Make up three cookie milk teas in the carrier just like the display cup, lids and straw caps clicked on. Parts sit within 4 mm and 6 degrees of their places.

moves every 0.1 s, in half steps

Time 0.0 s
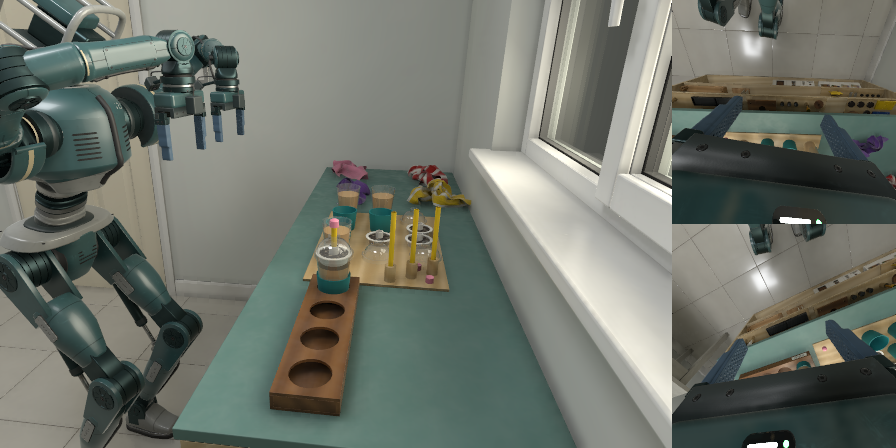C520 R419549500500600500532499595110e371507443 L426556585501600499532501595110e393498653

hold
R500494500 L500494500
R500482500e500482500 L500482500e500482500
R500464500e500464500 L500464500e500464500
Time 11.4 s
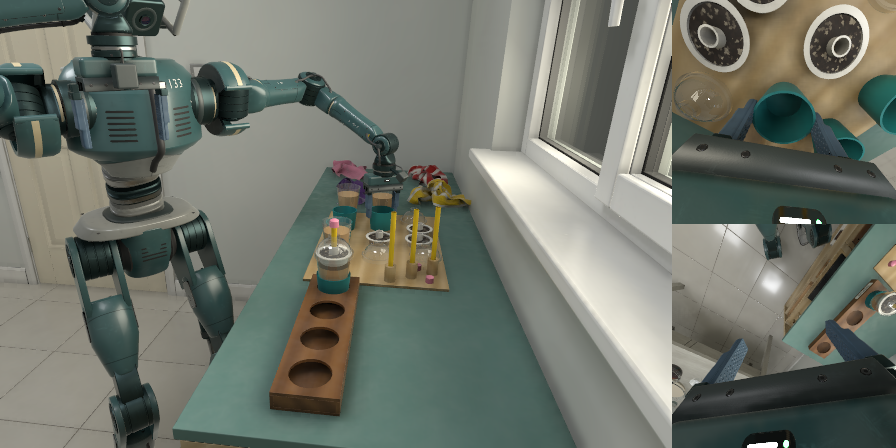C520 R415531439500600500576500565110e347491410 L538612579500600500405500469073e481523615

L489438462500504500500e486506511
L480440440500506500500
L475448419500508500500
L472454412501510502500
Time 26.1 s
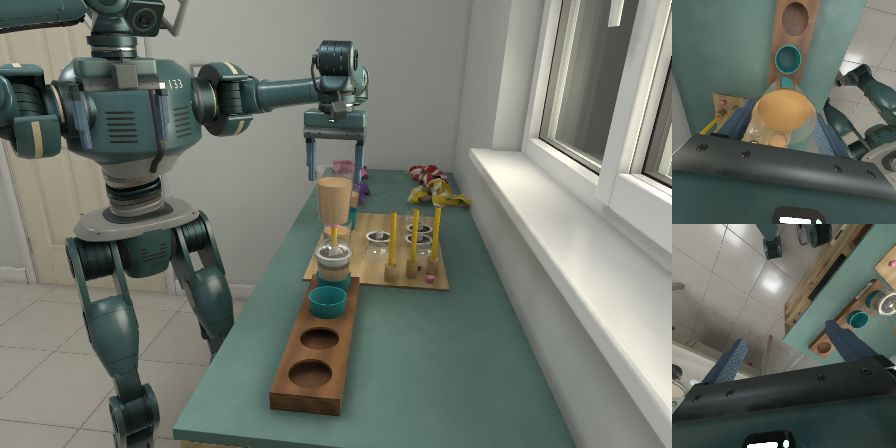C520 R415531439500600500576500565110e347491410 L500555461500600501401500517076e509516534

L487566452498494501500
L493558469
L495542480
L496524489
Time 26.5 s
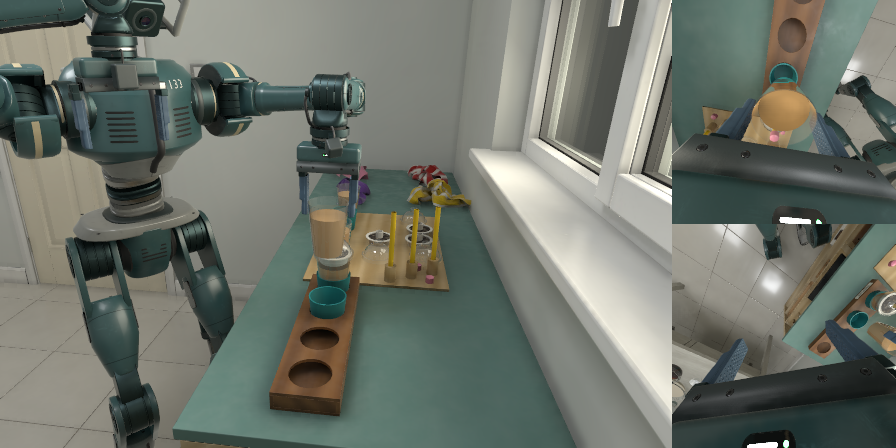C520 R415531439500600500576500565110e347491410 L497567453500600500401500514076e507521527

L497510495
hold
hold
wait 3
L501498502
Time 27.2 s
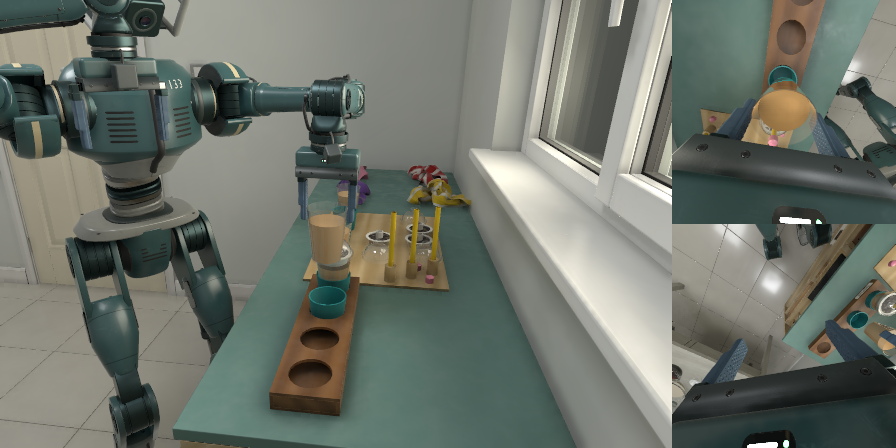C520 R415531439500600500576500565110e347491410 L497569452500600500401500514076e507522527

L501498502500498500500
hold
hold
L500512500
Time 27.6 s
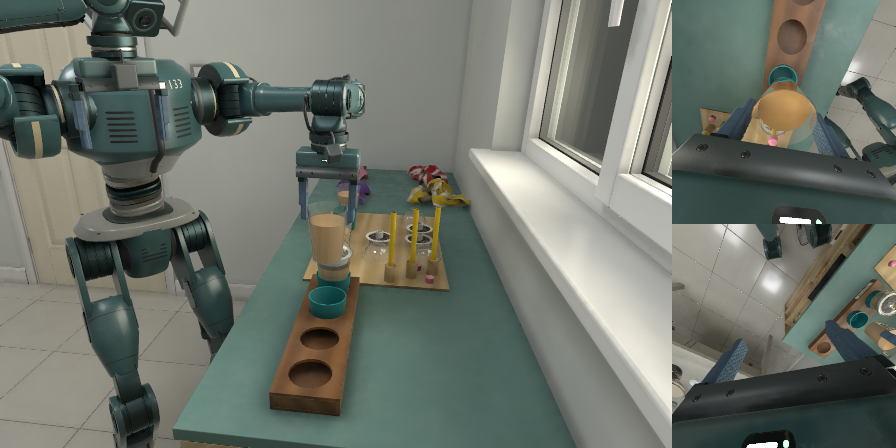C520 R415531439500600500576500565110e347491410 L497569453500600500401500514076e507522527

L500528500
L500550500
L502568499
L502574499
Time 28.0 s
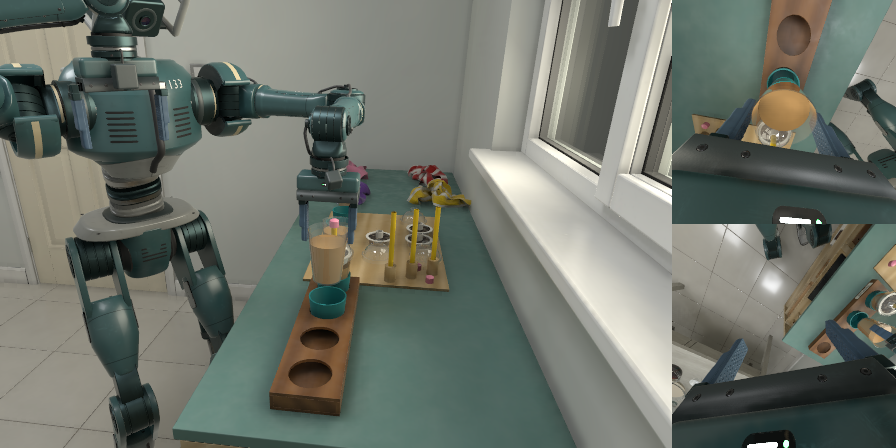C520 R415531439500600500576500565110e347491410 L497581452500600500401500514076e507526527

L500574500
L498568501
L500556500
L500544500
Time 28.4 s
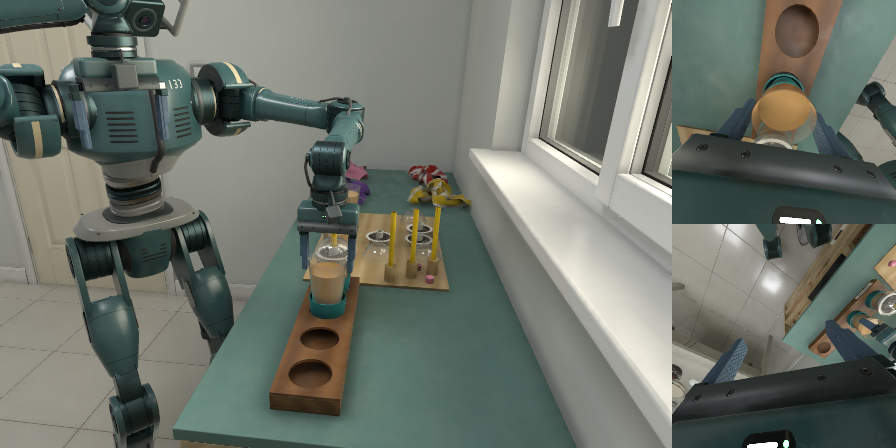C520 R415531439500600500576500565110e347491410 L497596452500600500401500514076e507533527

L500534500
L500522500
L500514500
L500506500
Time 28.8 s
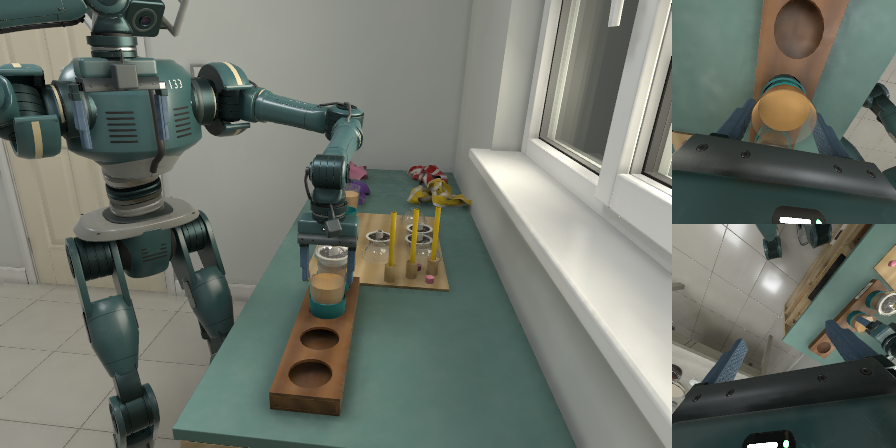C520 R415531439500600500576500565110e347491410 L497601452500600500401500514076e506536527

L500500500
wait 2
L498504501
L498508501
L500510500
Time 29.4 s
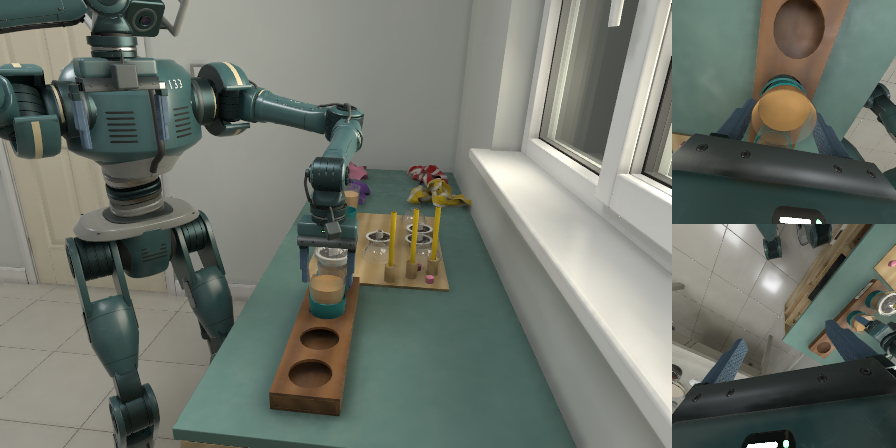C520 R415531439500600500576500565110e347491410 L497602452500600500401500514076e506537527

L500508500500500500514
hold
hold
L500502500
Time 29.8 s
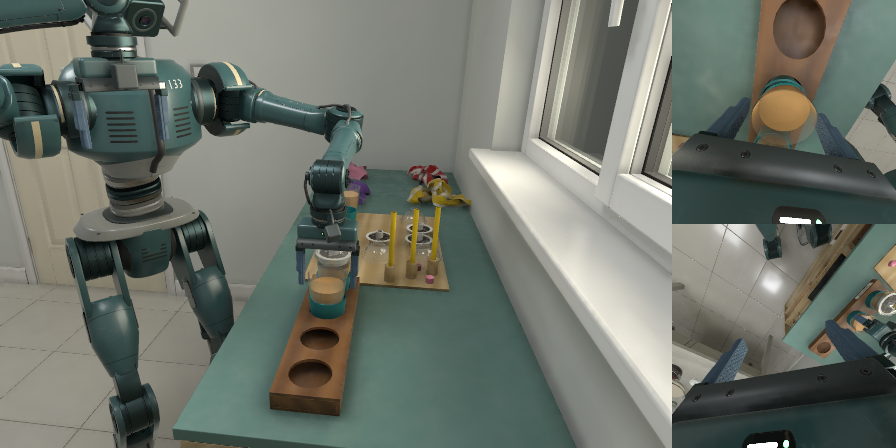C520 R415531439500600500576500565110e347491410 L497603452500600500401500514090e506537527

hold
hold
hold
L500486500
L501468502
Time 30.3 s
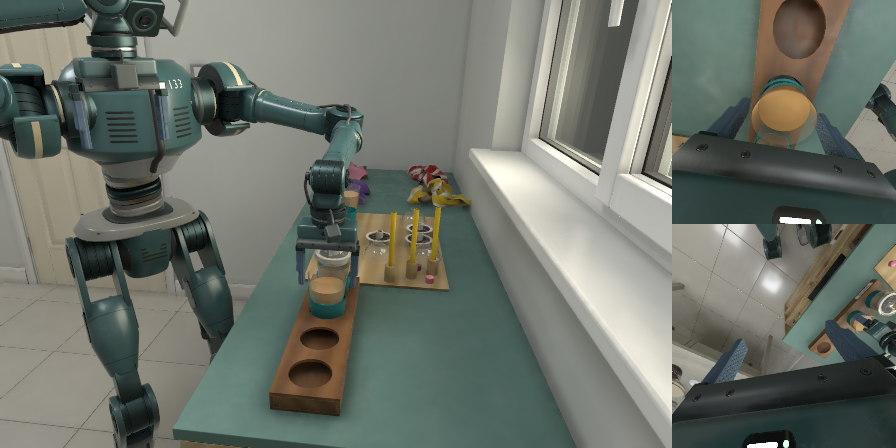C520 R415531439500600500576500565110e347491410 L497602452500600500401500514090e506537527

L501444513
L504430530
L507438561
L508460591
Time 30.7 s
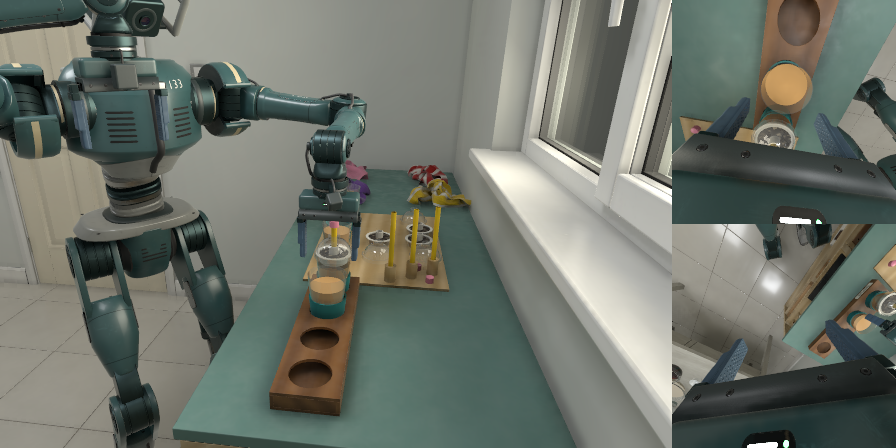C520 R415531439500600500576500565110e347491410 L498589460500600500401500514090e509531535

L511476603e517482602
L509490609e509482604
L509500609e500494609
L510506610e492498610
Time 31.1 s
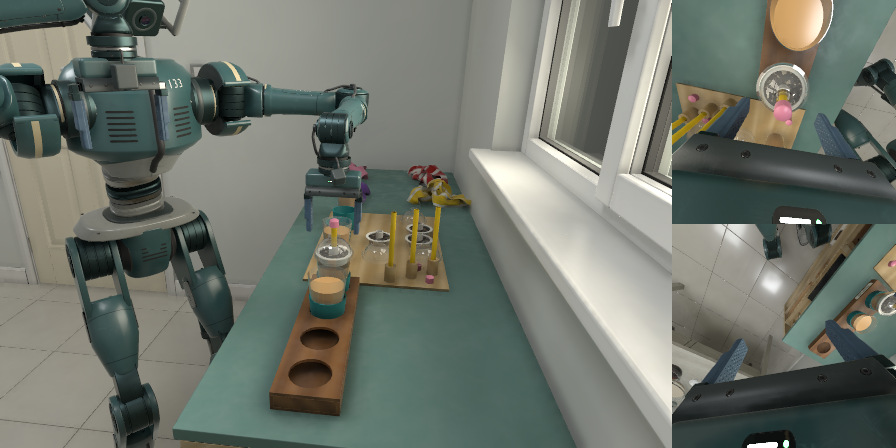C520 R415531439500600500576500565110e347491410 L500586483500600499401500514090e511528558

L510512610
L509514609
L509516609
L511516608
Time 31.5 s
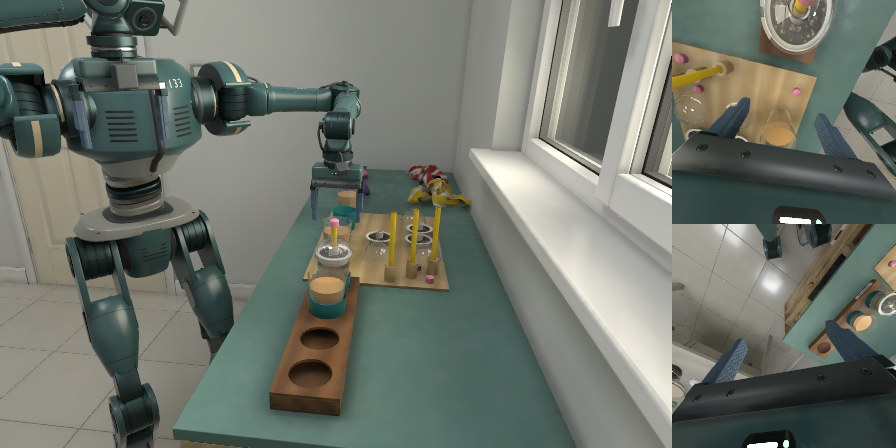C520 R415531439500600500576500565110e347491410 L503589507500600499401500514090e506528583

L511516608
L510516606
L511516608
L509516609
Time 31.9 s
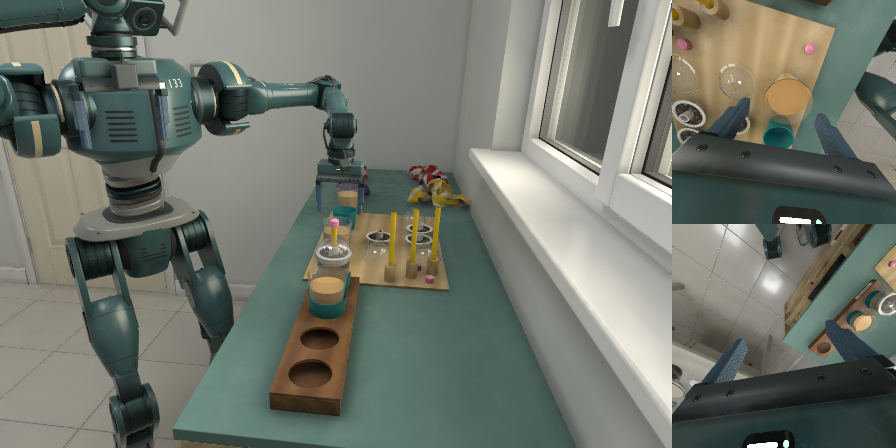C520 R415531439500600500576500565110e347491410 L505592531500600500401500514090e492525605

L509518609e417486580
L511518608
L512518605
L510520606
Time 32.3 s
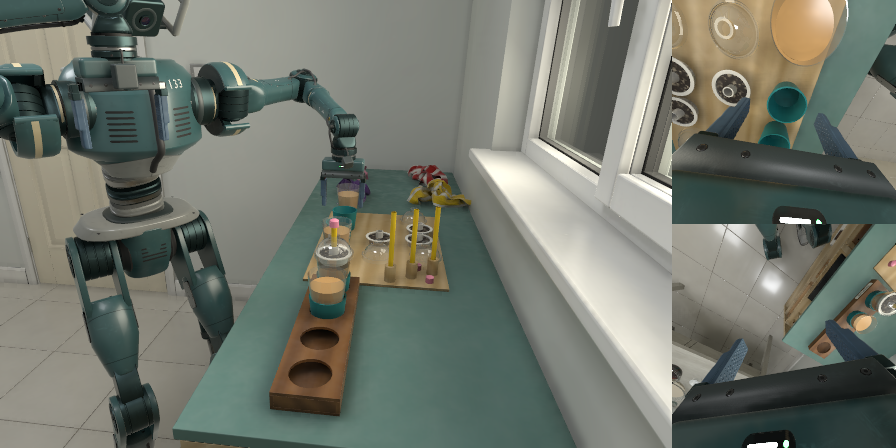C520 R415531439500600500576500565110e347491410 L508597556500600500401500514090e474521619

L510518602
L509518597e434490530
L507514582
L507512566
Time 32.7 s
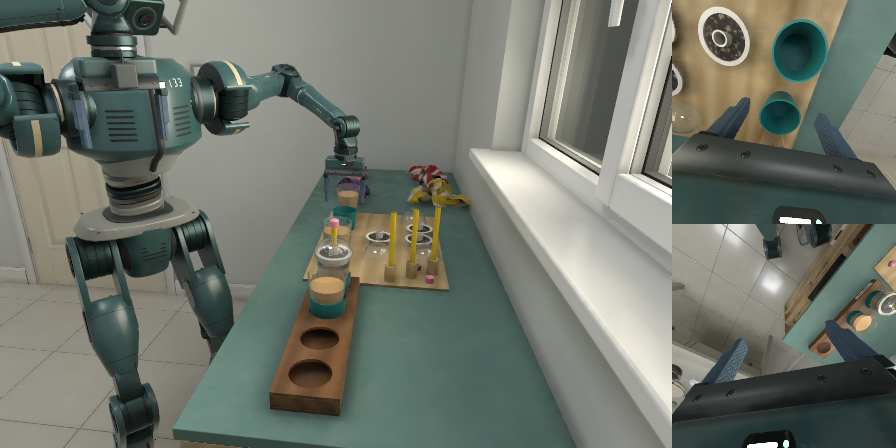C520 R415531439500600500576500565110e347490410 L510600577500600500401500514090e460518626

L505508544
L503504528
L501502513
hold
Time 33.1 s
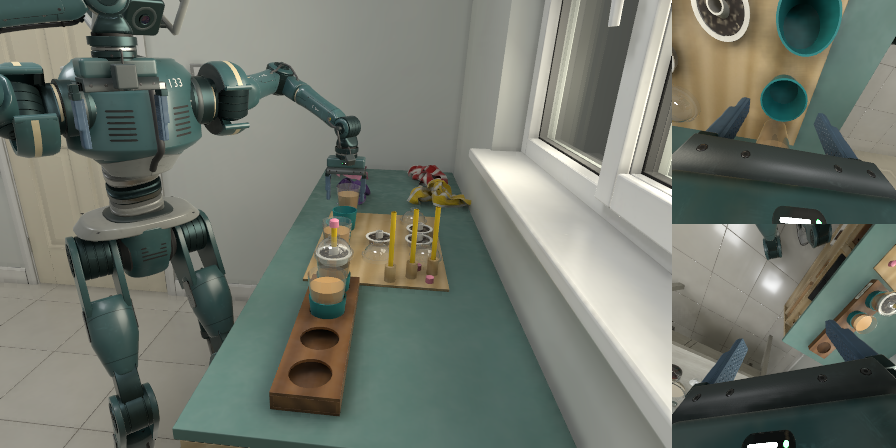C520 R415531439500600500576500565110e347490410 L510602584500600500401500514090e456517627

L500500500
hold
L500502500
L500510500
L499520498
L499534498
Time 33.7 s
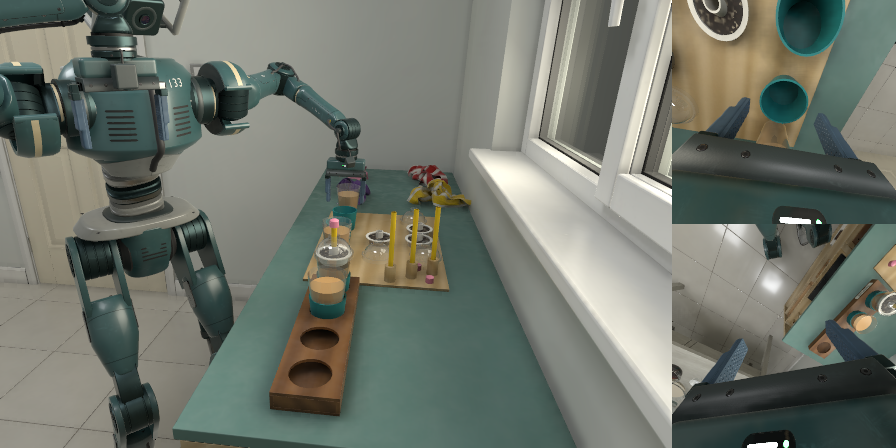C520 R415531439500600500576500565110e347490410 L510604584500600500401500514090e457517626

L500544500e517514494
L502540499
L502532499
L500524500
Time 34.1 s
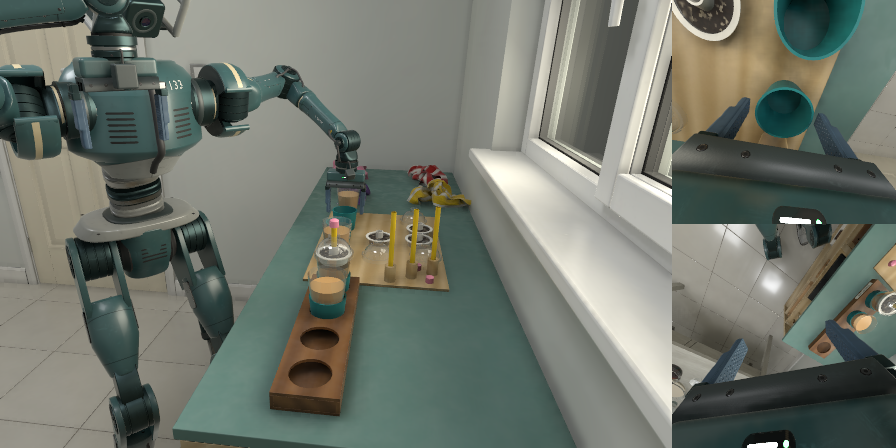C520 R415531439500600500576500564110e347491410 L510613583500600500401500514090e461519625

L498516501
L500508500
hold
hold
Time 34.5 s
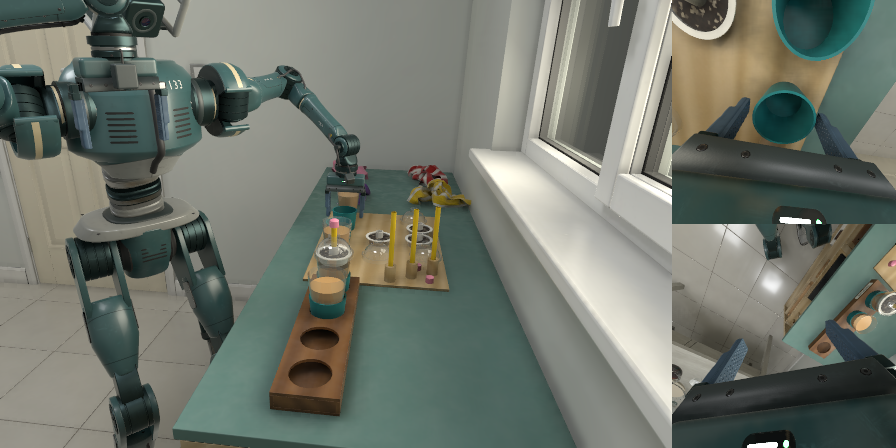C520 R415531439500600500576500565110e347491410 L510615583500600500401500514090e462519625

L500498500500500500467
hold
hold
hold
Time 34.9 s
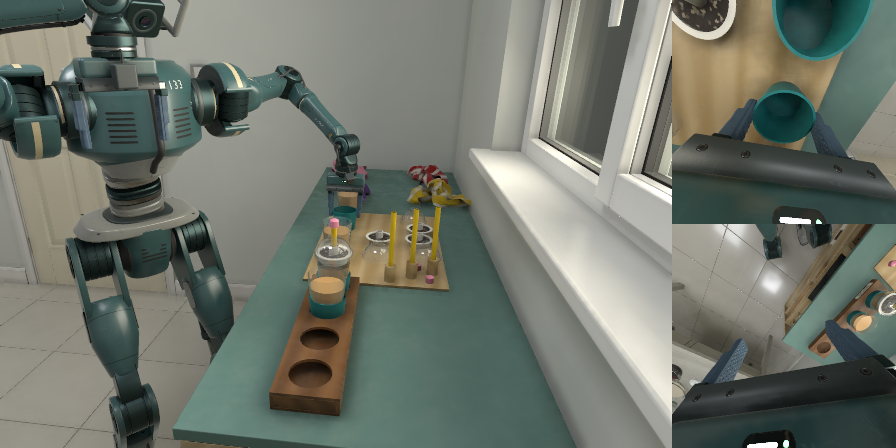C520 R415531439500600500576500565110e347491410 L510615583500600500401500514073e462519625

hold
hold
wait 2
L500486500
L499468498
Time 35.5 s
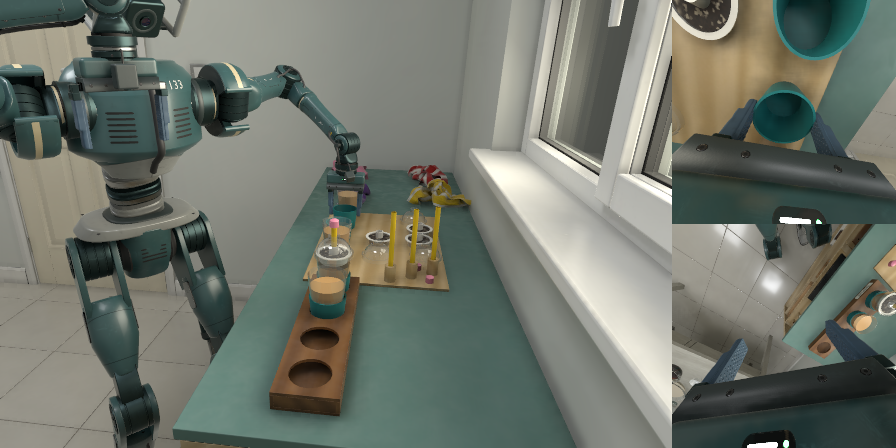C520 R415531439500600500576500565110e347491410 L510612583500600500401500514073e462519625

L498444489
L499424479e474494511
L496418458500500500500
L494424436
